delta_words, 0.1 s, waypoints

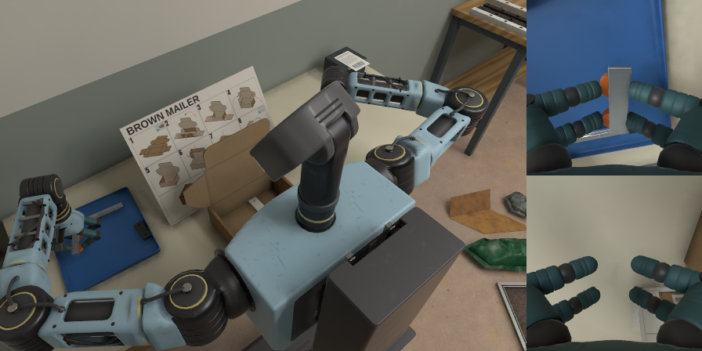R 165 812 811, 0 100 0, -79 0 -61, 29, tips 19 -22 109, 19 23 109, -19 23 109, -19 -23 109. L -491 877 534, 0 100 0, -97 0 -25, 20, tips 19 18 108, 19 -18 108, -19 -18 108, -19 18 108. Base. Camera 1720, -1 75 66, 100 2 0

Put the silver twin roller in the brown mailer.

R right 0 tipaway 1 open 1t500499500i500501500m500501500r500500500 L right 31 up 8 away 15 cw 1 close 15t500493496i500511493m500511493r500489493 B500500500
